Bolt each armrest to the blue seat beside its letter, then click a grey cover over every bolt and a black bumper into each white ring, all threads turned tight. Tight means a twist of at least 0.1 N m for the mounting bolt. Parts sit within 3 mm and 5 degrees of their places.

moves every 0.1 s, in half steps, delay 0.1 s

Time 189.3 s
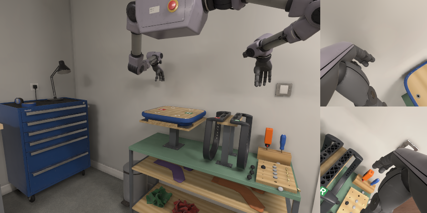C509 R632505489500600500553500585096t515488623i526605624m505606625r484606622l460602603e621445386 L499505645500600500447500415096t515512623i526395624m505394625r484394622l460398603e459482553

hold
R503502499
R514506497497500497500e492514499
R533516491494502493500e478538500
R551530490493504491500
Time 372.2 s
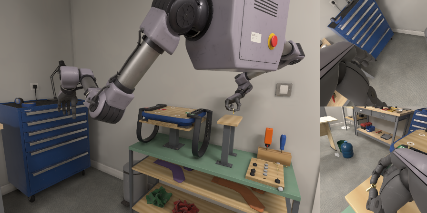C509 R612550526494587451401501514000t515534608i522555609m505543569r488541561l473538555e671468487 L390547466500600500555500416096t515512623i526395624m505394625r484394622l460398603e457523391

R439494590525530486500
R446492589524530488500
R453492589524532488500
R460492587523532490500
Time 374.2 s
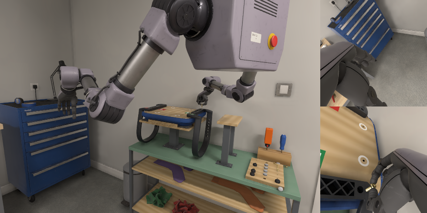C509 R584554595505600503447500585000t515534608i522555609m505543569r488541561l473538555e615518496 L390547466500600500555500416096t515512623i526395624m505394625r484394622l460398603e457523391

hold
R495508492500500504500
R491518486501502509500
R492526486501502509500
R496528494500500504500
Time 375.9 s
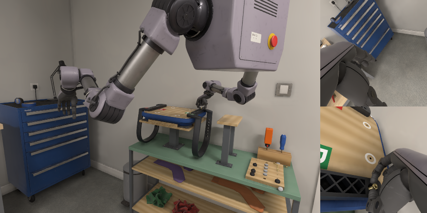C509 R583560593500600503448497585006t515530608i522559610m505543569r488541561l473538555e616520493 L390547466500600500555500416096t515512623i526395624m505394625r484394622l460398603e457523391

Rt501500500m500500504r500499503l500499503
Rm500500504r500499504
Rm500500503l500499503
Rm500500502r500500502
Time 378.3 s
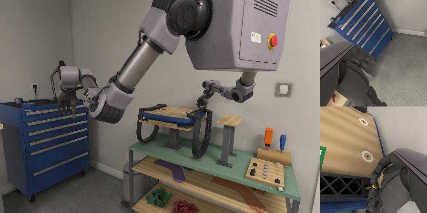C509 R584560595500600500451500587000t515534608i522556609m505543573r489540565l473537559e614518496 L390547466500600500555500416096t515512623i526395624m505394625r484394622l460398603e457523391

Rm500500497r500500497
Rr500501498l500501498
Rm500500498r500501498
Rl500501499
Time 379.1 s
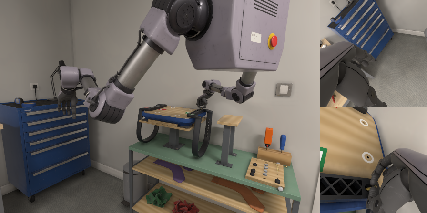C509 R583559594500600500451500587000t516537607i521553608m505543569r488541561l473539555e615519495 L390547466500600500555500416096t515512623i526395624m505394625r484394622l460398603e457523391

R492498493
Rt499500501i500500501m500500506r500499505l500499504
Rt500504501i500498501
hold
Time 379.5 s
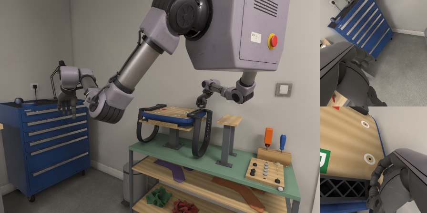C509 R582559593500600500451500587000t515537608i521552609m505543573r489540565l473538558e614519494 L390547466500600500555500416096t515512623i526395624m505394625r484394622l460398603e457523391

Rt500505500
Rt500500499i500499499
Rt500498499i500501499
Rt500494500i501507500
Rt500491500i501512500
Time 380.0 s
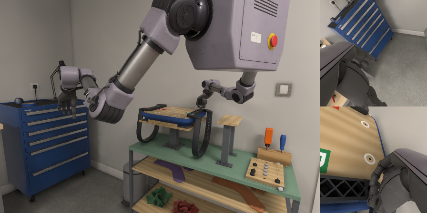C509 R582559593500600500451500587000t515538608i521552609m505543574r489540566l473538559e614519494 L390547466500600500555500416096t515512623i526395624m505394625r484394622l460398603e457523391

Rt500491500i501511500
hold
hold
hold
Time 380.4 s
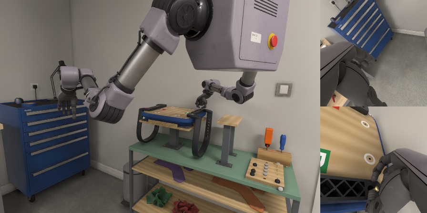C509 R582559593500600500451500587010t515529608i522564609m505543574r489540566l473538559e614519494 L390547466500600500555500416096t515512623i526395624m505394625r484394622l460398603e457523391

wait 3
R501502503
R505504504
R505504504
R503500503
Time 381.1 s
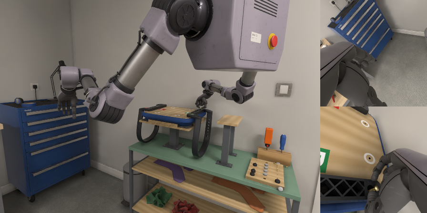C509 R583560594500600500451500587010t515529608i522564609m505543574r489540566l473538559e614519495 L390547466500600500555500416096t515512623i526395624m505394625r484394622l460398603e457523391

hold
hold
hold
R501502503500488500500
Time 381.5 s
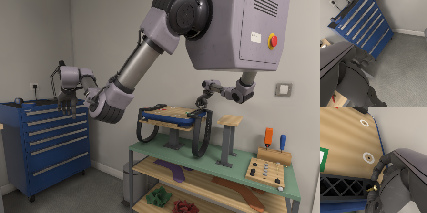C509 R583560594500600500451500587010t515529608i522564609m505543574r489540566l473538559e614519495 L390547466500600500555500416096t515512623i526395624m505394625r484394622l460398603e457523391

R501502503500474500500
R502500505500468500500
R502500505500468500500
R502500505499468502500
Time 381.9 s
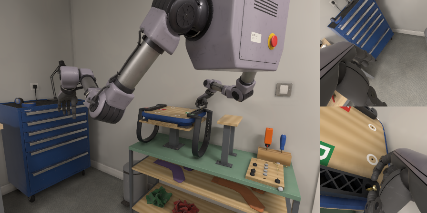C509 R583560595500600500434500576010t515529608i522564609m505543574r489540566l473538559e615515498 L390547466500600500555500416096t515512623i526395624m505394625r484394622l460398603e457523391

R502500505499470502500
R503502503500474500500
R501506503500482500500
R500504500500490500500
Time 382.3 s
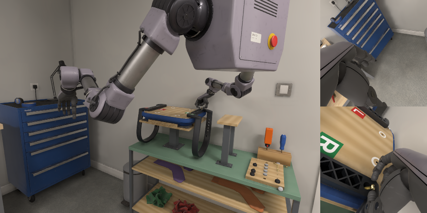C509 R584561596500600500422500562010t515529608i522564609m505543574r489540566l473538559e614511502 L390547466500600500555500416096t515512623i526395624m505394625r484394622l460398603e457523391

hold
hold
Rt500503500i500499500
Rt500507500i500495500
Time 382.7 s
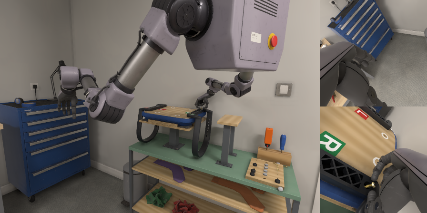C509 R584561596500600500421500561010t515529608i522564609m505543574r489540566l473538559e614511503 L390547466500600500555500416096t515512623i526395624m505394625r484394622l460398603e457523391

Rt500506500
Ri500495500
Ri500495500
Rt500501500i500495500
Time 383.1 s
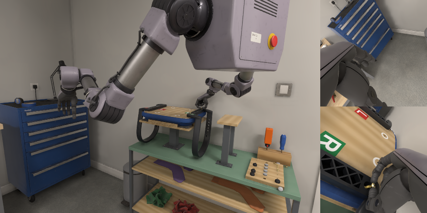C509 R584561596500600500421500561001t515535608i522558609m505543574r489540566l473538559e614511503 L390547466500600500555500416096t515512623i526395624m505394625r484394622l460398603e457523391

Rt500498500i500500499
Rt500501499i500499499m500500498r500500498l500500499
Rm500500497r500500497l500500497
Rt501503499i500497500m500500497
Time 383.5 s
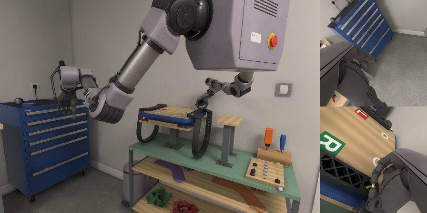C509 R584561596500600500421500561001t515534608i522557609m505543573r489540564l473538558e614511503 L390547466500600500555500416096t515512623i526395624m505394625r484394622l460398603e457523391

Rm500500497r500500497
Rm500500497l500501498
Rt500503499m500500497r500501498
Ri500497499r500501498
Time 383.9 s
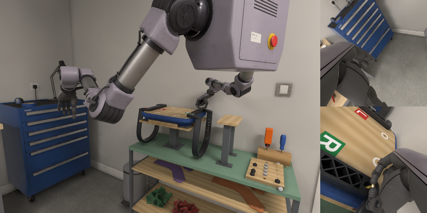C509 R584561596500600500421500561000t516535608i522556610m505543569r489540561l473538555e614511503 L390547466500600500555500416096t515512623i526395624m505394625r484394622l460398603e457523391

Rm500501498
R500502500
R500504500
hold
